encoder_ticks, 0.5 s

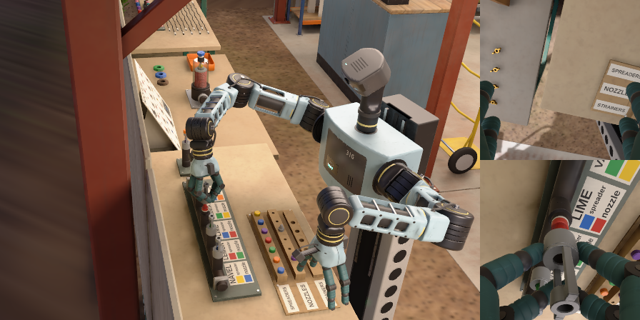R joints 110 37 -102 86 -63 80 42, 520 -114 1036, -2 26 -97, -100 -8 0, 21, tips 18 -18 129, 19 19 130, -19 4 125, -19 -5 125. L joints 135 65 -117 87 -73 106 -70, 462 401 1126, 0 0 -100, 0 -100 0, 112, tips 19 66 131, 19 -66 131, -19 -66 131, -19 66 131. Torso joints 678. Base. Camera 1113 1166 2076, -40 -74 -54, -89 45 5
3295,2463,882,3021,1326,2964,2525,21,18,-18,129,19,19,130,-19,4,125,-19,-5,125,3586,2785,722,3033,1221,3254,1251,112,19,66,131,19,-66,131,-19,-66,131,-19,66,131,678,0,0,2048

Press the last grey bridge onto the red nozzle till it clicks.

3278,2449,878,2993,1336,2978,2514,7,18,19,105,19,-34,78,-19,-34,86,-19,33,86,3586,2785,722,3034,1221,3254,1251,112,19,66,131,19,-66,131,-19,-66,131,-19,66,131,678,0,0,2048
